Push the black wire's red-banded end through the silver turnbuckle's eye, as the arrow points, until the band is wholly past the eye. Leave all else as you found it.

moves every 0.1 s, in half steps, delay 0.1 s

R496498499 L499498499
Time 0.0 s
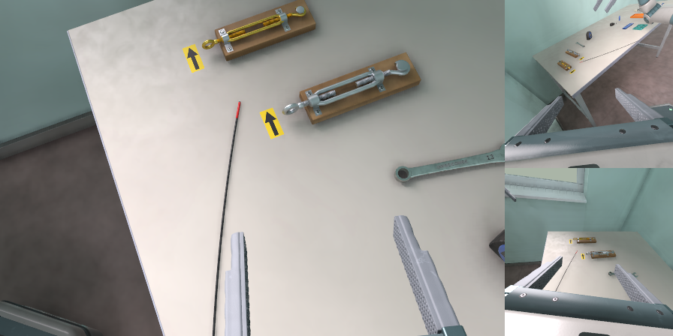C571 R506614278494558581600498509128e493643176 L376629352580557482472509405128e261648350

R490508510500502500500
R477524528500504500494
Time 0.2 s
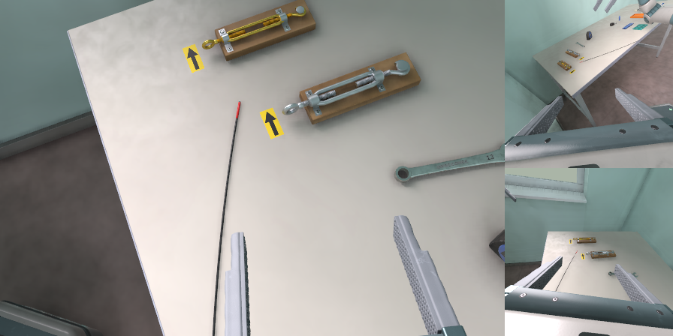C571 R506614278494558581600498509128e493643176 L376629352580557482472509405128e261648350

R462546552500508500500
R449566571501510501477 L496498499
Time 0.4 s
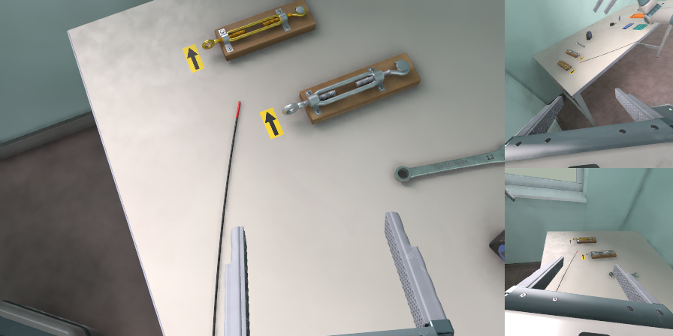C571 R505615279494558581600498508122e493643176 L376629352580557482472509405128e261648350

R441580582501512501500
R438590585501512501478
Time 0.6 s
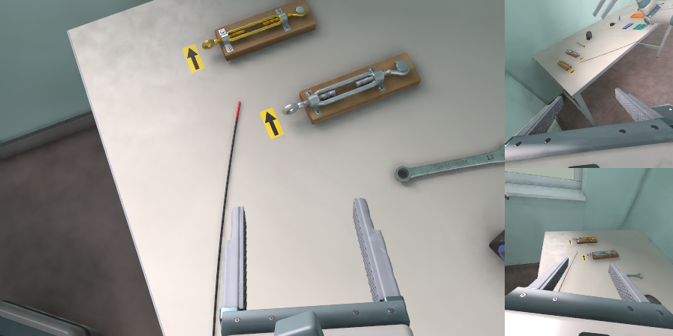C571 R501621286497558581600499505099e492645176 L376629352580557482472509405128e261648350

R438596585503514500500
R439600584503514500477
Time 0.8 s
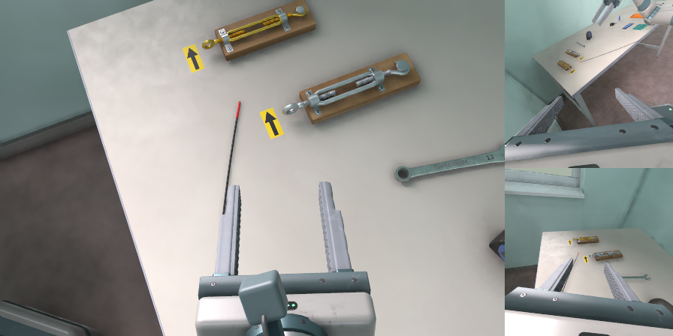C571 R498626291499558581600499502076e492646176 L376629352580557482472509405128e261648350

R439604581503514500500e501490499
R442606578501512501479
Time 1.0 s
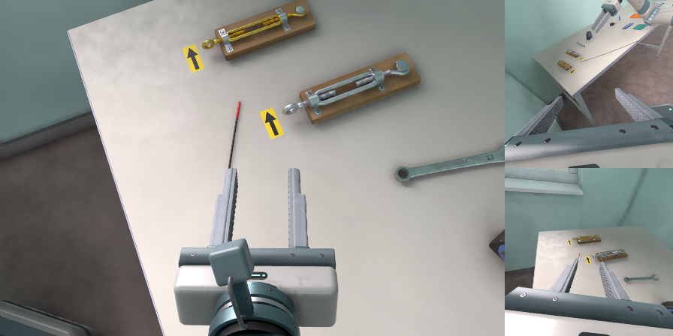C571 R494634298502558581600499498053e492647176 L376629352580557482472509405128e261648350

R445608572501512501500
R448610567501512501500
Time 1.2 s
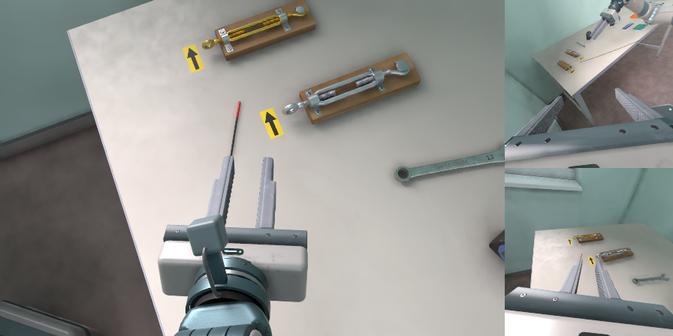C571 R488644305506558581600499494032e492645176 L375629352580557482472509405128e261648350

R453600558501510501500
R462586547503510500500
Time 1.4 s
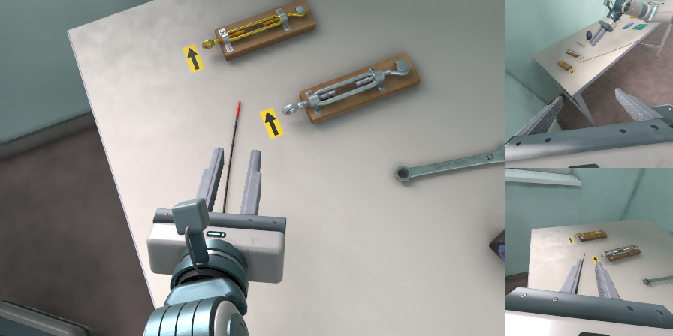C571 R485653311508558581600499490032e493643177 L375629352580557482472509405128e261648350

R473560533
hold
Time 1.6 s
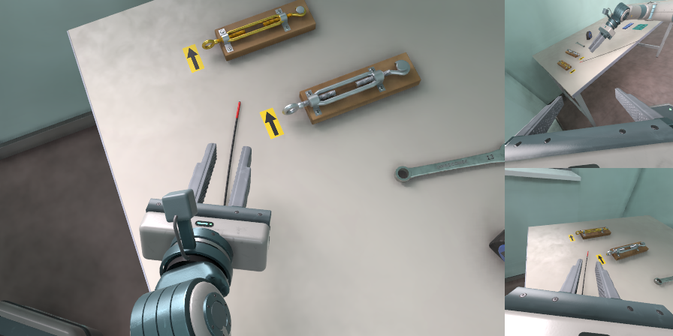C571 R482660314510558581599500488032e494639178 L376629352580557482472509405128e261648350

hold
hold
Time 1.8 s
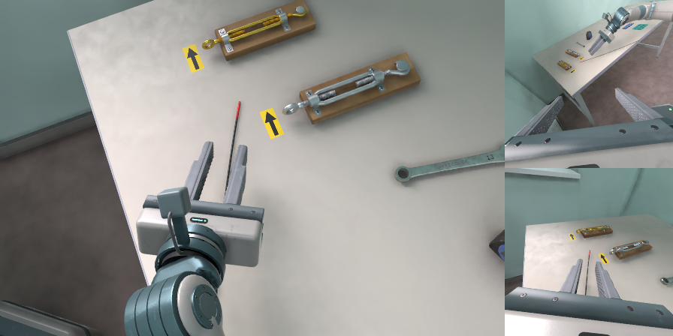C571 R481662316511557581599500487032e494637180 L376629352580557482472509405128e261648350

hold
hold
hold
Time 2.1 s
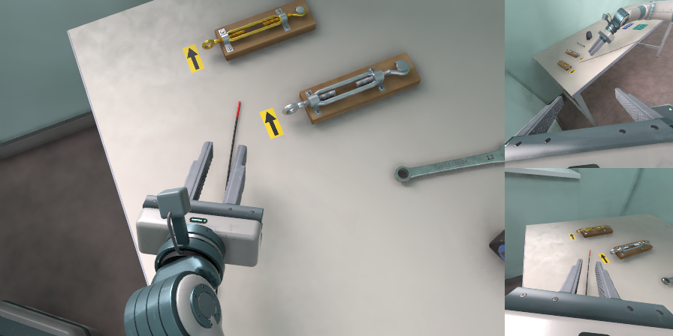C571 R481663316511557581599500487032e495637180 L376629352580557482472509405128e261648350

hold
R497496497
R496494496
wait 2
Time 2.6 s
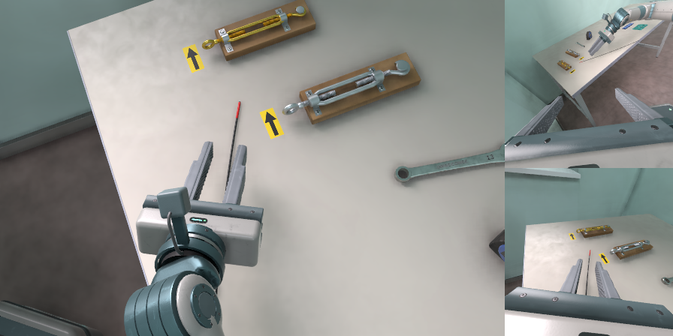C571 R481662316511557581599500487032e495637180 L376629352580557482472509405128e261648350

hold
R499500501
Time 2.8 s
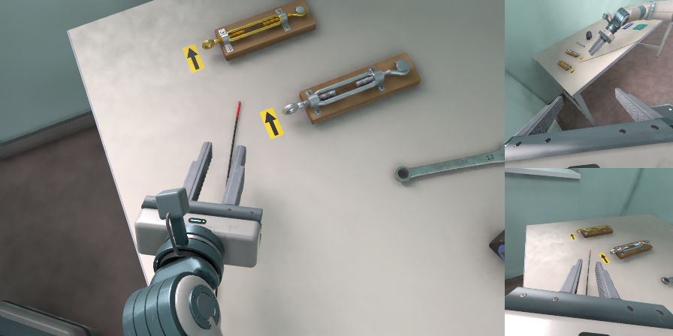C571 R481662316511557581599500487032e494637180 L376629352580557482472509405128e261648350

R501510507
R503522514
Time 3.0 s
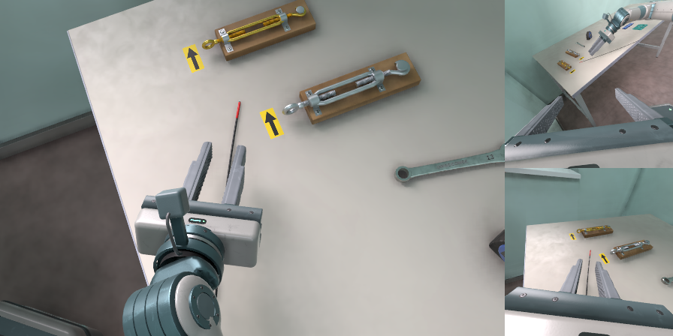C571 R481662316511557581599500487032e495637180 L376629352580557482472509405128e261648350

R504536518500498500500
R504544518
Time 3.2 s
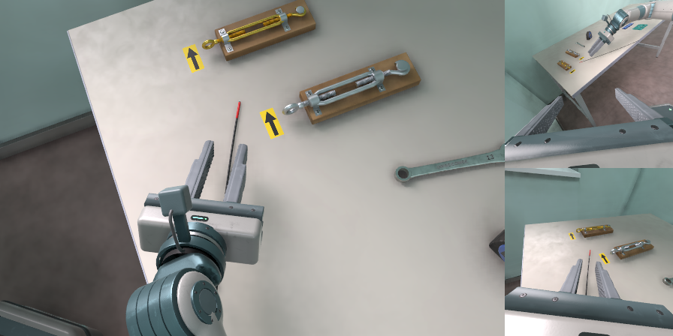C571 R481664317511557581599499487032e495636180 L375629352580557482472509405128e261648350

R501542513
R499536507
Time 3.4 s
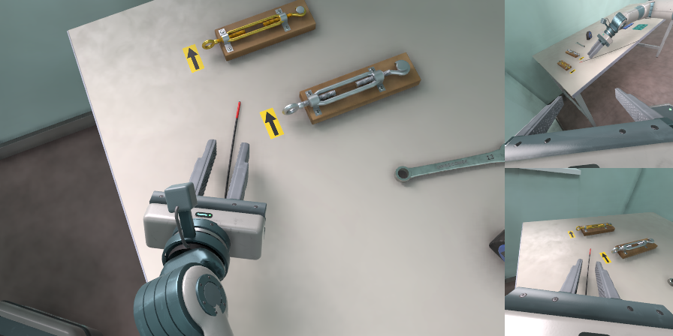C571 R482668319511557581599500487032e495634181 L376629352580557482472509405128e261648350

R499522501
hold
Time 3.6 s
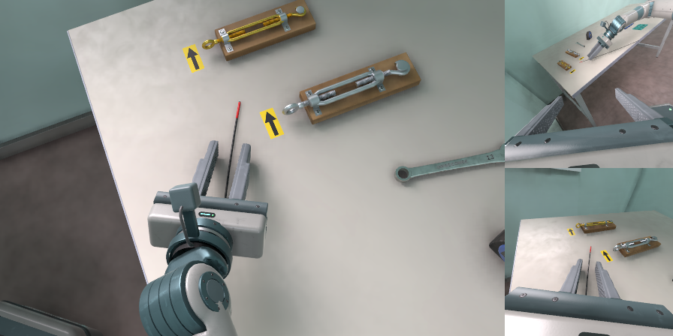C571 R482670319510557581599500488032e496633182 L376629352580557482472509405128e261648350

R499504499
R499504499499500501468
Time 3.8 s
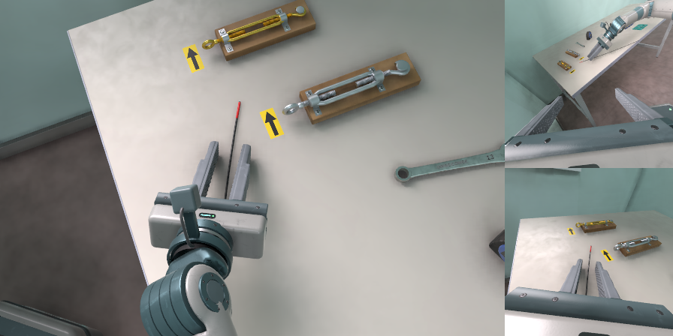C571 R482671320510557582599500488032e496633182 L375629352580557482472509405128e261648350

hold
hold
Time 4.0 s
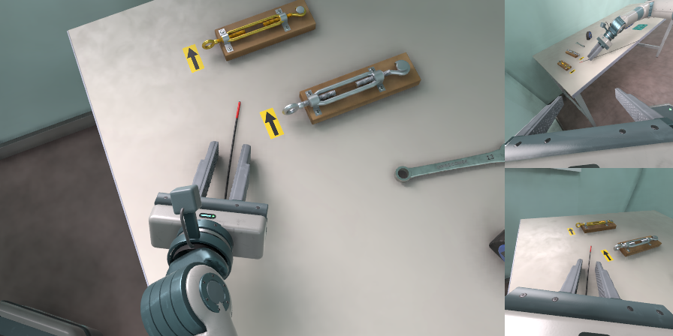C571 R482671320510557582599500487019e496633182 L375629352580557482472509405128e261648350

hold
hold
